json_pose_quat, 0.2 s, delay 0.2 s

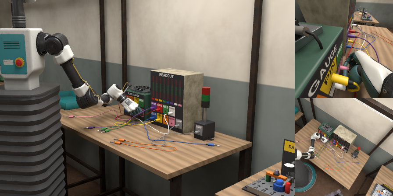R 389 -547 884, 38 -39 -84, -72 -69 0, 0, tips 12 37 104, 18 59 109, 6 45 64, -10 43 56, -22 42 51. Base. Camera -1635 -869 1435, 97 13 -21, 13 -99 0
{"arm": {"position": [0.389, -0.547, 0.884], "rotation": [0.112, 0.881, -0.378, 0.261], "gripper": 0.000, "thumb": [0.012, 0.037, 0.104], "index": [0.018, 0.059, 0.109], "middle": [0.006, 0.045, 0.064], "ring": [-0.010, 0.043, 0.056], "little": [-0.022, 0.042, 0.051]}, "base": [0.000, 0.000, 0.000]}

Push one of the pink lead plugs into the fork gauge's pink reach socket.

{"arm": {"position": [0.389, -0.548, 0.884], "rotation": [0.111, 0.882, -0.376, 0.261], "gripper": 0.015, "thumb": [0.018, 0.025, 0.108], "index": [0.017, 0.068, 0.108], "middle": [0.006, 0.043, 0.074], "ring": [-0.010, 0.041, 0.063], "little": [-0.021, 0.039, 0.059]}, "base": [0.000, 0.000, 0.001]}
